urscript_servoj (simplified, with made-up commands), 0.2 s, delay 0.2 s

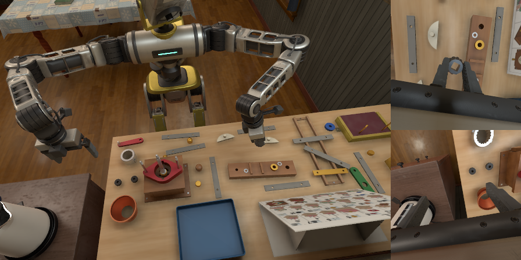R joints 113 62 -103 93 -79 97 -149, 451 -346 223, 0 0 -100, 0 100 0, 110. L joints 102 52 -106 107 -101 97 131, 444 307 139, 7 38 -92, 98 -22 -2, 26. Torso joints 383. Base. Camera 838 22 827, -57 5 -82, 15 99 -4
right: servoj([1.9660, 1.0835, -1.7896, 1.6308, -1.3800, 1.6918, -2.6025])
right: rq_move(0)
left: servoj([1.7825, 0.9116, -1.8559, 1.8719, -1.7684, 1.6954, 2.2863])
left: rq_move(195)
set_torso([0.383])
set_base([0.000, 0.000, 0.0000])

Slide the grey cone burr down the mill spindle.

right: servoj([1.9622, 1.0860, -1.7915, 1.6341, -1.3826, 1.6861, -2.6023])
left: servoj([1.8266, 0.7076, -1.7645, 1.8550, -1.6718, 1.7170, 2.1922])
left: rq_move(255)
set_torso([0.385])
set_base([0.000, 0.000, 0.0003])
